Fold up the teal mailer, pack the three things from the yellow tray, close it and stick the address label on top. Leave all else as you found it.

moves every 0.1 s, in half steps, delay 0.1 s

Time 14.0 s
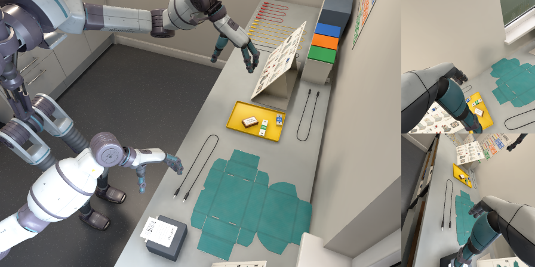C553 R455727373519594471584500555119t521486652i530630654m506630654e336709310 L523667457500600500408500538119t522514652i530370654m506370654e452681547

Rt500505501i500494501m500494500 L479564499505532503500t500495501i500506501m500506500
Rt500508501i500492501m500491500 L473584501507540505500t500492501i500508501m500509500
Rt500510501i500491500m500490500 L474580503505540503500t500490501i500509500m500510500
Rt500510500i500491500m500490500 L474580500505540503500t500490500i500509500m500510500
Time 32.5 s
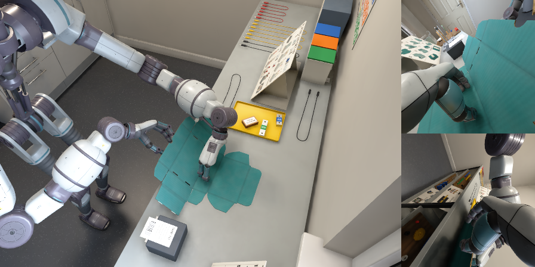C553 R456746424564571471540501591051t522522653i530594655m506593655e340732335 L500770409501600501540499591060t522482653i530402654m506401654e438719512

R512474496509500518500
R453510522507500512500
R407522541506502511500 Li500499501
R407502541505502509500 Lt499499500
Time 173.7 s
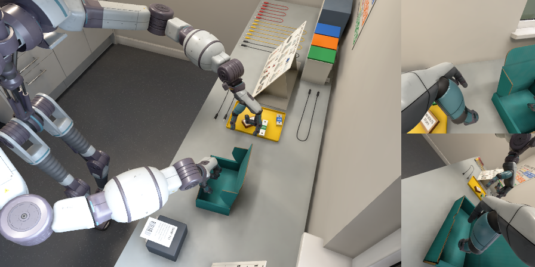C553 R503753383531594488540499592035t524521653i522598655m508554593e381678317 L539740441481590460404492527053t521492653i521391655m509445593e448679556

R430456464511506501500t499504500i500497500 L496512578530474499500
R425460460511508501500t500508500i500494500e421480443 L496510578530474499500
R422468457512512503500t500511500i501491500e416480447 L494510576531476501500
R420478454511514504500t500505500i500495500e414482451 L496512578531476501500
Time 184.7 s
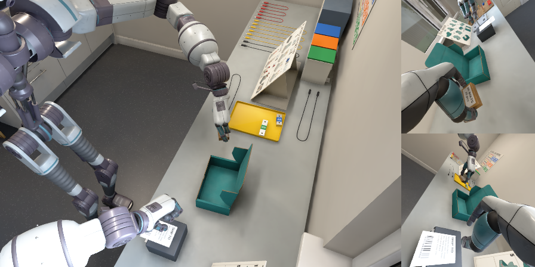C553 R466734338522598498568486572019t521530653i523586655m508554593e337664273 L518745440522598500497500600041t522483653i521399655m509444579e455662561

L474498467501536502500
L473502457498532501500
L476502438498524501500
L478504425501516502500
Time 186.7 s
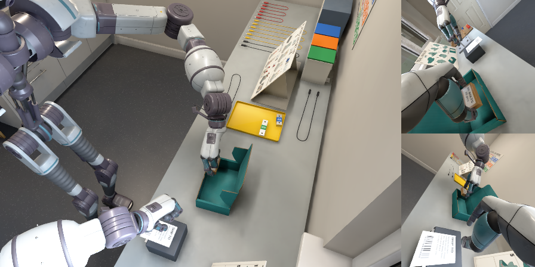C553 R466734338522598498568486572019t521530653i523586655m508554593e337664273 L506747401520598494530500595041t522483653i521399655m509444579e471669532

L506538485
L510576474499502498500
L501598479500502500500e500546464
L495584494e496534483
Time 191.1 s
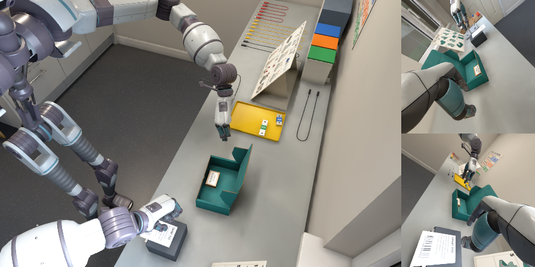C553 R466734338522598498568486572019t521530653i523586655m508554593e337664273 L521745439520598498507501600025t521474653i522411654m509446592e457662558

L557500536500458500500i500499500
L557502536500458500500
L559500535500458497500
L559502535500458497500e502492499
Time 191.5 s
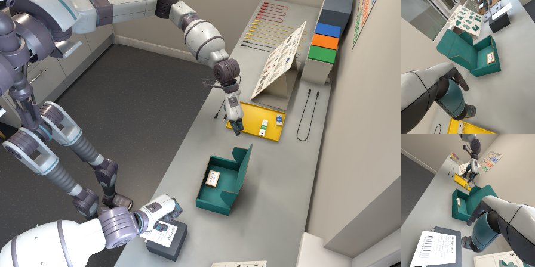C553 R465734338522597498568486572019t521530653i523586655m508554593e337664273 L533745447519598504477500597029t521476653i522408654m509445593e456661560

L559500535502458499500
L560500537502458499500
L559502535502460499500
L560502537500458497500
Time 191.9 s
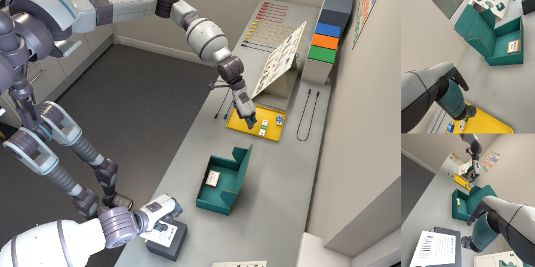C553 R465734338522597498568486572019t521530653i523586655m508554593e337664273 L544745455517598510450500587029t521476653i522408654m509445593e457660559

L559500535500458497500
L559502535502458499500
L560500534502458499500
L559502535502458499500
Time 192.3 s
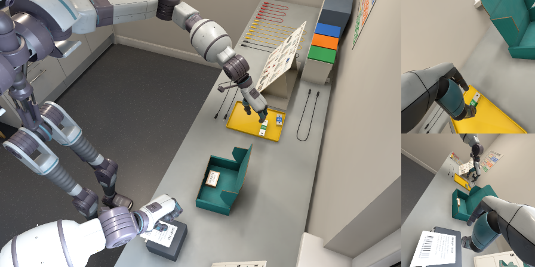C553 R465734338522598498568486572019t521530653i523586655m508554593e337664273 L556745463514598515427500569029t521476653i522408654m509445593e458662557

L559502535502458499500e517506476
L559502535502458499500e520504471
L557500533502462499500
L537498521502474499500
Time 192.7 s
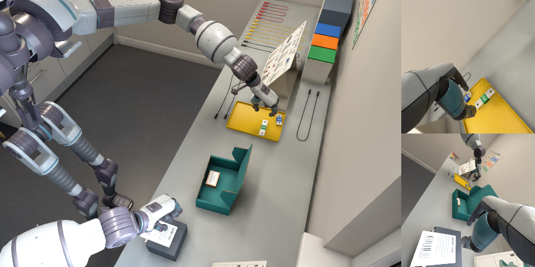C553 R465734338522598498568486572019t521530653i523586655m508554593e337664273 L568746470509598518411499545029t521476653i522408654m509445593e461664552

hold
hold
hold
hold
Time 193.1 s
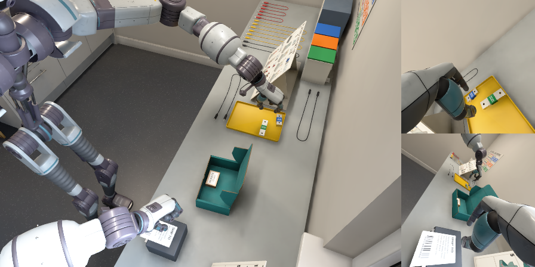C553 R466734338522598498568486572019t521530653i523586655m508554593e337664273 L572745473507598519406500534029t521476653i522408654m509445593e463665549

L497526487
L493552475500498500500
L488570466
L491566469500496497500
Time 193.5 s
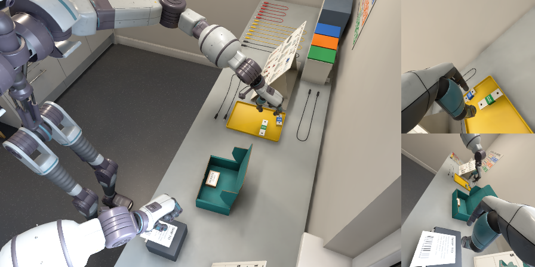C553 R465734338522598498568486572019t521530653i523586655m508554593e337664273 L572750471507598520406500534029t521476653i522408654m509445593e463667547

L493562475
L494562487e503524478
L496558495500500500500e502520480
L499554498e500520484
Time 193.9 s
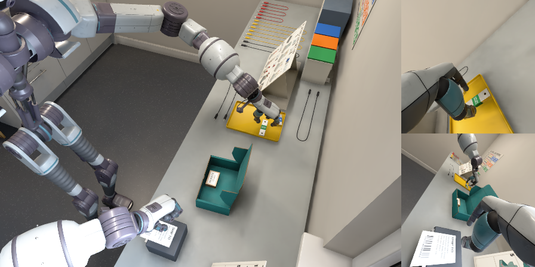C553 R465734338522598498568486572019t521530653i523586655m508554593e337664273 L570763466507598520405500532029t521476653i522408654m509445593e464673542

L498538501
hold
Lt501497500i500501500
Lt500494500i500504500
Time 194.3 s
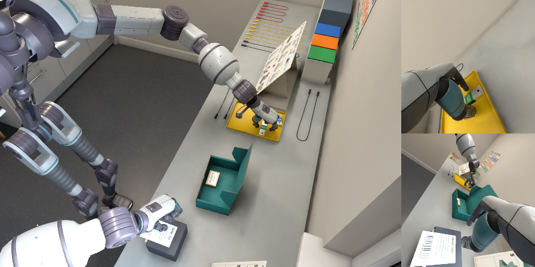C553 R465734338522597498568486572019t521530653i523586655m508554593e337664273 L570770466507598520405500532029t521476653i522408654m509445593e465676540

Lt501491500i501508501
Lt501488500i501510501
Lt501488500i502512500
Lt500500499i501509499
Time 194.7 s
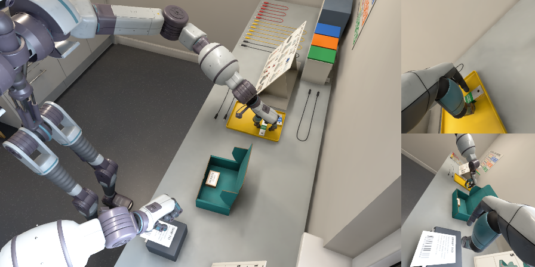C553 R465734338522597498568486572019t521530653i523586655m508554593e337664273 L570770465508598520405501532018t521468653i522413656m509445593e465676540

Lt500504499i501509499
Lt500505500i501507500
Lt500498500i501505499
Lt501487498i502512496m500500497
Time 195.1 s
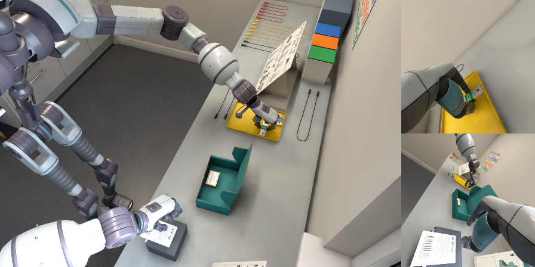C553 R465734338522598498568486572019t521530653i523586655m508554593e337664273 L570769465508598520405501532015t521468653i523421656m509445593e464676540

Lt502479494i504520492m500501496
Lt502478493i504522492m500500496
L497500500m500500496
L498476497m500500496
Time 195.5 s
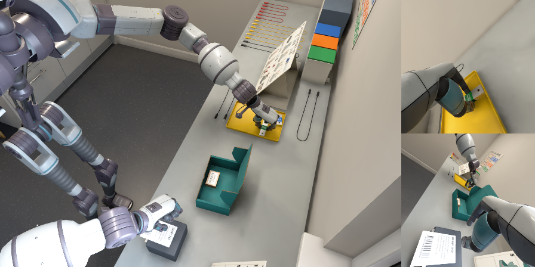C553 R465734338522598498568486572019t521530653i523586655m508554593e337664273 L570770466508598520405501532009t522464652i524423654m509446589e464676540

L498446494m500500496
L500420490i503522492m500500496
L497414490
L495420491t502480494m500500496e503464513
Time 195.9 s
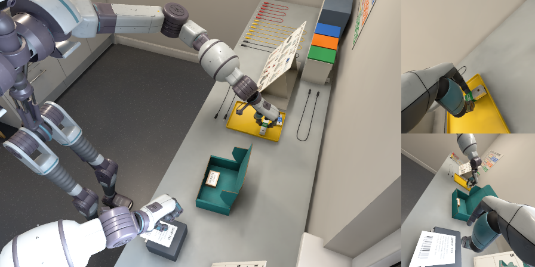C553 R466734338522597498568486572019t521530653i523586655m508554593e337664273 L570761465508598520405501532009t522463652i524423654m509445584e464673542

L497428493e504466512
L499452496e503478507
Lm500499498e501492502
hold
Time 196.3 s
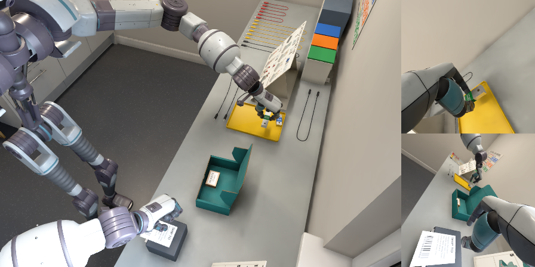C553 R465734338522598498568486572019t521530653i523586655m508554593e337664273 L569748463508598520405501532009t522463652i524423654m509445580e465667545

hold
hold
hold
L478494489500516500500
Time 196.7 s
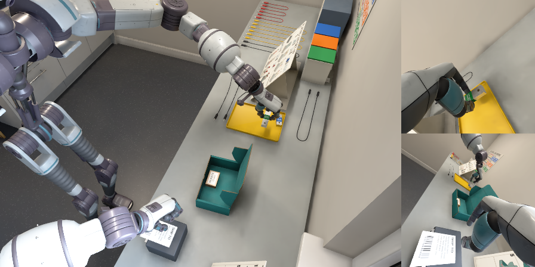C553 R466734338522598498568486572019t521530653i523586655m508554593e337664273 L569748463507598520405500532009t522463652i524423654m509444578e465667544

L457494478500532500500
L443494474500540500500
L443494474499542498500
L445494472498542501500
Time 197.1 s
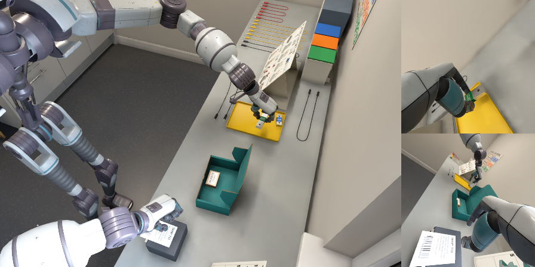C553 R466734338522598498568486572019t521530653i523586655m508554593e337664273 L563747460511598519412500548009t522463652i524423654m509444578e463666549

L445496472498542501500
L446494471498540501500e490482523
L445494472498542501500
L445492472498542501500
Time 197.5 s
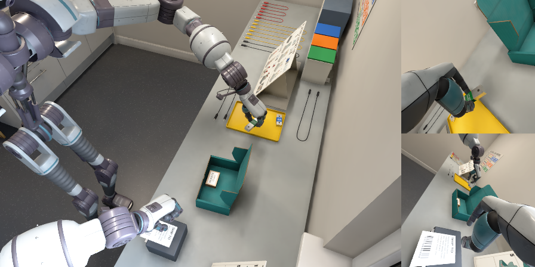C553 R466734338522598498568486572019t521530653i523586655m508554593e337664273 L552747454516598515429500571009t522463652i524423654m509444578e460664554

L444492475498542501500
L446494474498540501500
L446496474500540500500
L445496472500542500500
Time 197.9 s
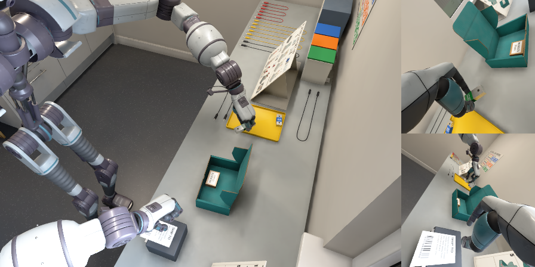C553 R466734338522598498568486572019t521530653i523586655m508554593e337664273 L541746449519598510452501588009t522463652i524423654m509444578e458661558

L445496472500542503500
L445494472500542503500
L446494474498542501500e503494498
L446494474498542501500
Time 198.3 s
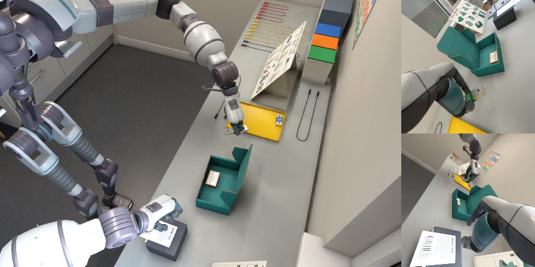C553 R466734338522598498568486572019t521530653i523586655m508554593e337664273 L531746443521598504479500598009t522463652i524423654m509444578e457661558

L446494474498542501500
L446496471501542502500
L447496468501540502500
L451496458501534502500
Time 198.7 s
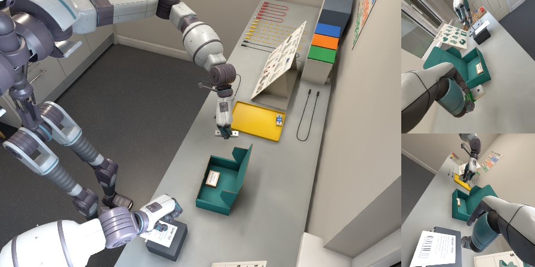C553 R466734338522598498568486572019t521530653i523586655m508554593e337664273 L520745438522598498508500600009t522463652i524423654m509444578e458661558

L453498445500528503500
L460500427498520501500e529510453
L464500411500514500500e537510440
L470502396e539512428
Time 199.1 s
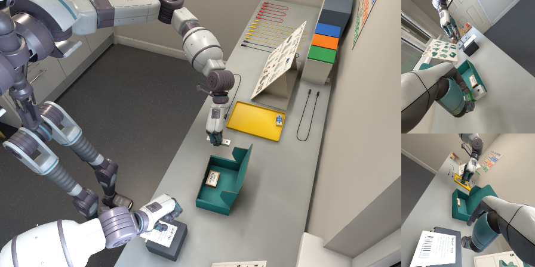C553 R466734338522598498568486572019t521530653i523586655m508554593e337664273 L511745427520598494528501596009t522463652i524423654m509444578e461664552

L471504387e539516418
L474502385498500501500e538516413
L473502386e537516412
L473504386e533516410
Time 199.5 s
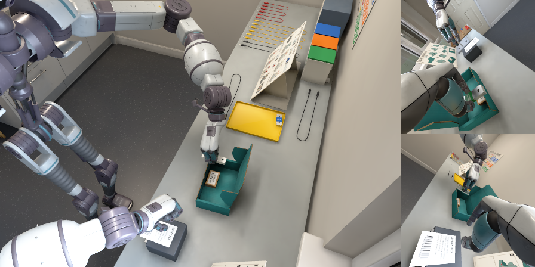C553 R466734338522597498568486572019t521530653i523586655m508554593e337664273 L505746405520598493531500595009t522463652i524423654m509444578e470666536

L475502392e527512412
L485500430
L492498473
hold
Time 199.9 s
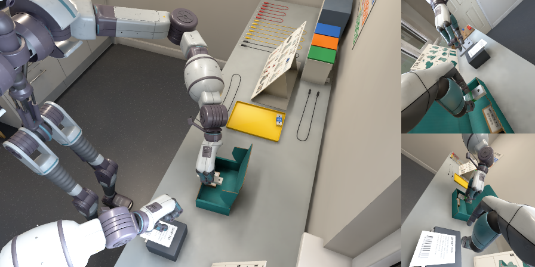C553 R466734337522598498568486572019t521530653i523586655m508554593e337664273 L501747384519598493531500595009t522463652i524423654m509444578e475669519

hold
hold
L500500500
hold
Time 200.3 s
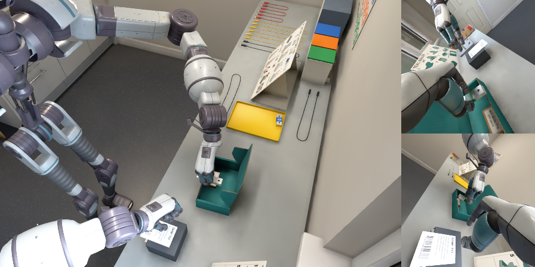C553 R466734338522598498568486572019t521530653i523586655m508554593e337664273 L501747385520598493531501595009t522463652i524423654m509444578e475669519

L502500499
hold
hold
hold
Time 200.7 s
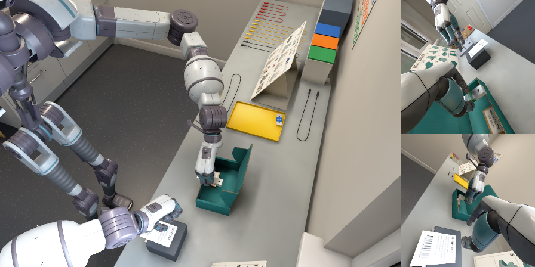C553 R466734338522598498568486572019t521530653i523586655m508554593e337664273 L501747384520598493531501595009t522463652i524423654m509444578e475669519

hold
hold
L520514489487500506500
L540532483473500508500
L549554484472500510500
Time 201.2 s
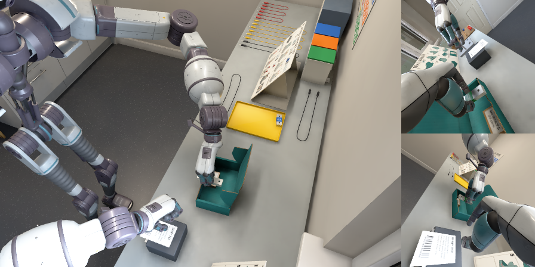C553 R465734338522597498568486572019t521530653i523586655m508554593e337664273 L502748383519598490531504595009t522463652i524423654m509444578e475671519

L541560488477500506500
L525564490
L512568496e486542483
L505558496e492530483
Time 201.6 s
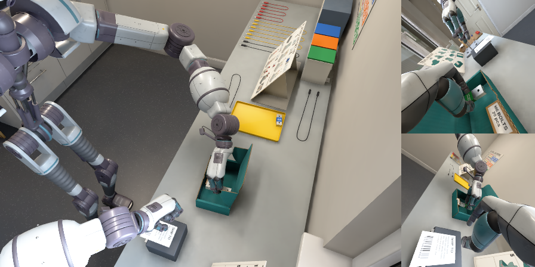C553 R466734338522598498568486572019t521530653i523586655m508554593e337664273 L510760380513596475531520593009t522464652i524423654m509444578e470685517

L500546500e493524488
L498526501e495514497
L500508500t502484496i503516495e499502498
Lt501495499i501506499
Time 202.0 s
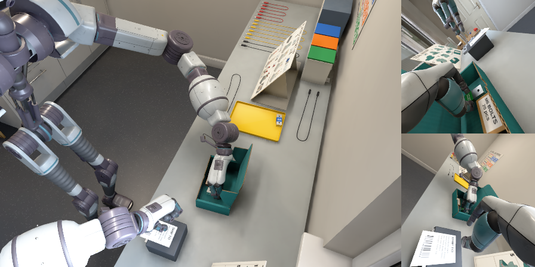C553 R466734338522598498568486572019t521530653i523586655m508554593e337664273 L511769380514596475531520593009t522464652i524423654m509444578e469690514

Lt500501500i500499500
hold
L500502500498500501500t501501500i500500499
Lt501501500
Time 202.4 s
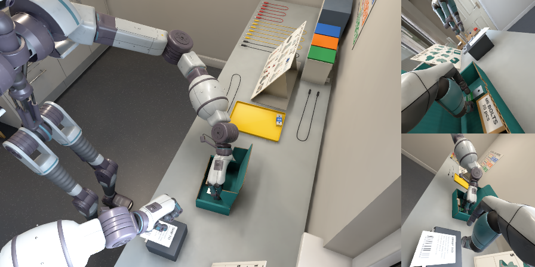C553 R465734338522598498568486572019t521530653i523586655m508554593e337664273 L511769380514596475531520593011t521465652i524421655m509444578e469690514

Lt501503500i500498500
Lt501507500i499494500m500501504
Lt501508501i499492500m500500507
Lt501508501i499495500m500500507
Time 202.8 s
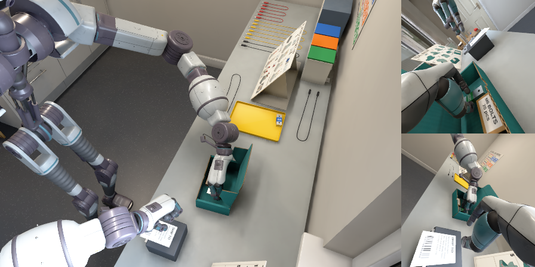C553 R465734338522598498568486572019t521530653i523586655m508554593e337664273 L511769380514596474531521593014t521466652i523419654m509445579e469690514

Lt501508501m500500508
Lt501508501i500501500m500500507
Lt501508502m500500503
Lm500500502
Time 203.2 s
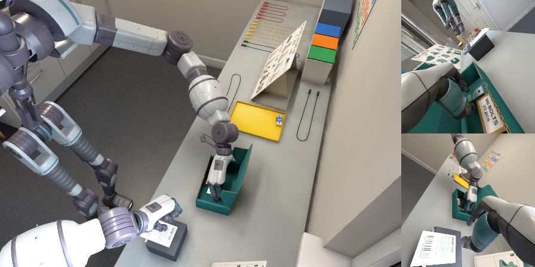C553 R465734338522598498568486572019t521530653i523586655m508554593e337664273 L510769379514596474531521593020t521470652i523414654m509445590e469690514

Lm500500502
hold
L497484505
L490442510
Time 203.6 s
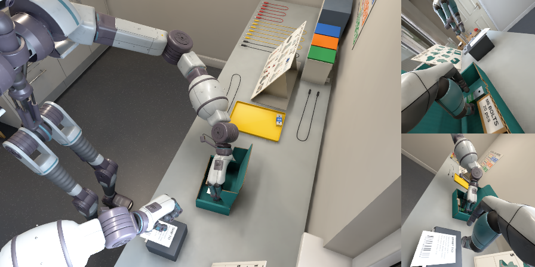C553 R465734338522598498568486572019t521530653i523586655m508554593e337664273 L510769379514596474530520593021t521471653i523414654m509445592e469690514

L479408522t500507500i499495500e512444547
L468402536i499491500e509434562
L464426557502498499500t500506499i499489500e497444574
L472446574503494498500t500507499i499489500e487454582
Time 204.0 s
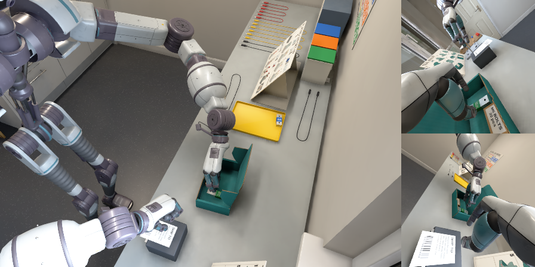C553 R466734338522598498568486572019t521530653i523586655m508554593e337664273 L505753385515596475530520593033t521480654i522408654m509445593e470681523

L490464590505490496500t500509500i500490500e477458587
L507480602506488495500t500511500i500489500e473460585
L519492607509486493500t500507500e468462582
L523496609509486493500e466464579
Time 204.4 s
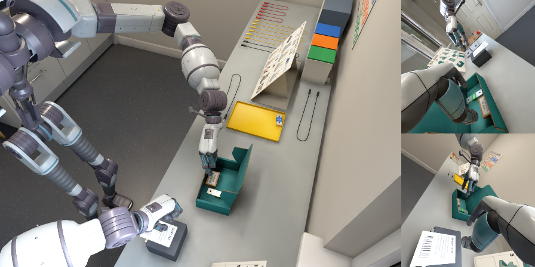C553 R466734338522597498568486572019t521530653i523586655m508554593e337664273 L504746404520596479524516596051t521491653i521394655m509445593e466672540

L525492605509484493500
L527496607511484491500
L535496598508484491500
L551502590505484491500
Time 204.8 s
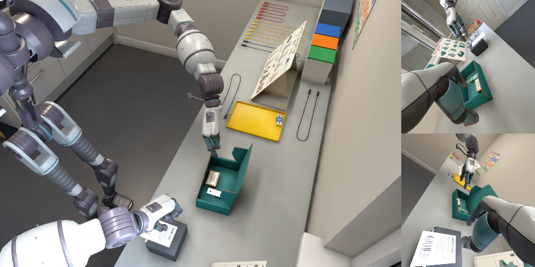C553 R465734338522597498568486572019t521530653i523586655m508554593e337664273 L510745426528595488514508599054t522493653i521392654m509445593e459665555

L569510573503482490500e481484528
L586514559503482490500
L598514549500480490500
L600518548500480490500
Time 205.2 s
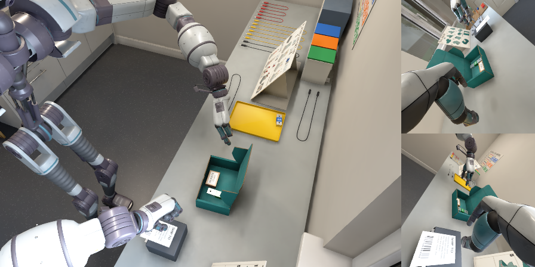C553 R465734338522597498568486572019t521530653i523586655m508554593e337664273 L524747440535593493502506600054t522493653i521392654m509445593e454662562

L600518548498480488500
L598516549498480488500
L600514551498480488500
L601514550498480488500e512506483
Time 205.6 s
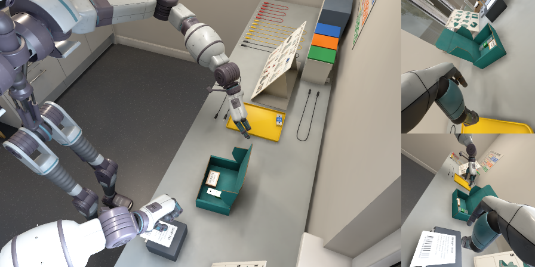C553 R466734338522598498568486572019t521530653i523586655m508554593e337664273 L545750450542591498489508599054t522493653i521392654m509445593e454664561

L601518550498480488500
L601516550498480488500
L601516550498480488500
L600516551498480488500
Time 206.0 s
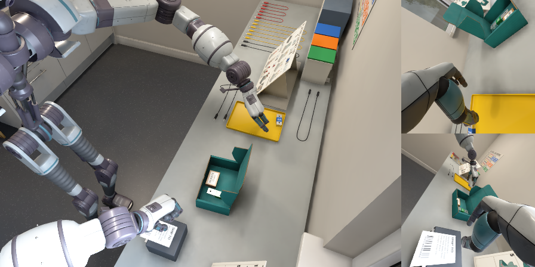C553 R466734338522598498568486572019t521530653i523586655m508554593e337664273 L565753461548588503476510597054t522493653i521392654m509445593e457666557

L600518551498480488500
L600516551498480488500e522518460
L601516550498480488500e524518453
L602516551500480487500e524524447
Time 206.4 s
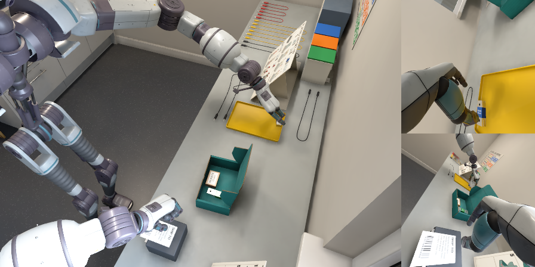C553 R466734338522598498568486572019t521530653i523586655m508554593e337664273 L585756472553585508464514592054t522493653i521392654m509445593e460670550

L579516542500484490500
L543508522
hold
hold
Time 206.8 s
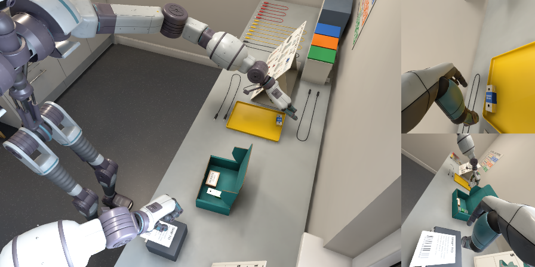C553 R466734338522598498568486572019t521530653i523586655m508554593e337664273 L598758478556582512457516589054t521493653i521392654m509445593e464675542

hold
hold
hold
hold
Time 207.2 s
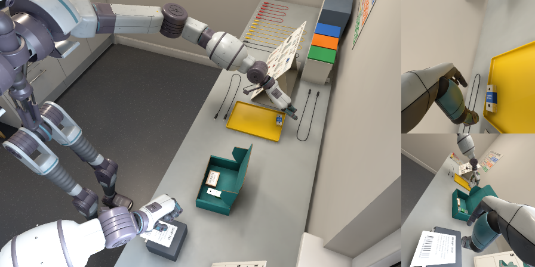C553 R465734338522597498568486572019t521530653i523586655m508554593e337664273 L598757478556582512457516589054t521493653i521392654m509445593e464675542

L503500500
hold
hold
hold
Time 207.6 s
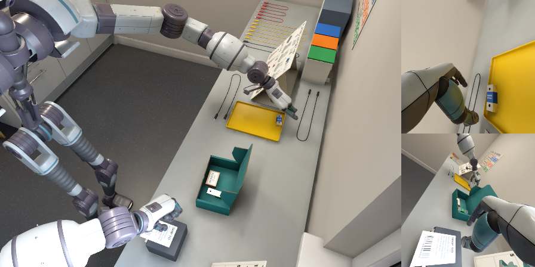C553 R465734338522598498568486572019t521530653i523586655m508554593e337664273 L599757478556582512457516589054t521493653i521392654m509445593e464675542

L496530495
L493558491503498500500
L489564486503502500500
L493536485502508499500
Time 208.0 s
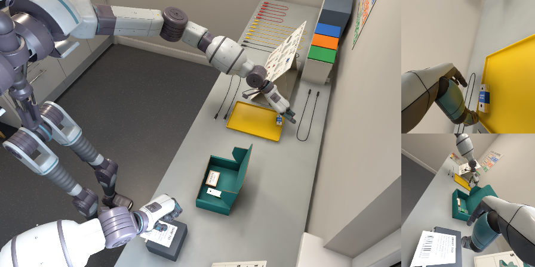C553 R465734338522598498568486572019t521530653i523586655m508554593e337664273 L597765477556582513456515589054t521493653i521392654m509445593e464678540

L488518484500516500500
L481510479500526500500
L478504482500534500500
L476502486499538498500
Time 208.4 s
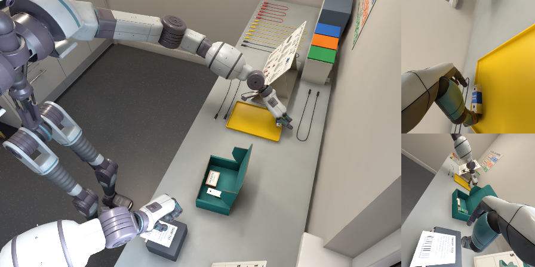C553 R465734338522597498568486572019t521530653i523586655m508554593e337664273 L595768473557582506469515594054t521493653i521392654m509445593e462685538

L476502486500540500500
L477504487503542500500t501499500
L479504486506542501500e513504472
L479506486508540501500e518494471
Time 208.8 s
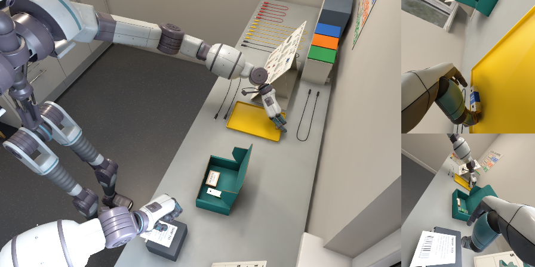C553 R466734338522597498568486572019t521530653i523586655m508554593e337664273 L590768470557582491497514599055t520494653i521392654m509445593e459692535

L482508484517534499500
L483512483524526498500t502498500
L490510488520514499500t502498501
Lt501498501
